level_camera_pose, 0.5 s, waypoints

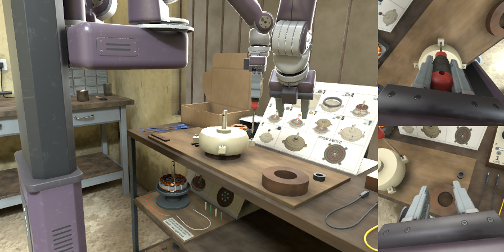R 268 132 703, 31 76 57, 89 -2 -46, 46. L 227 117 941, -1 100 -1, -31 -1 -95, 32. Base. Camera 352, 0 24 97, 100 -1 0
R567533426531576557589498454046 L557529485499600499469499405032 B500500500

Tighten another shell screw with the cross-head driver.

L557531485499600500425499434022
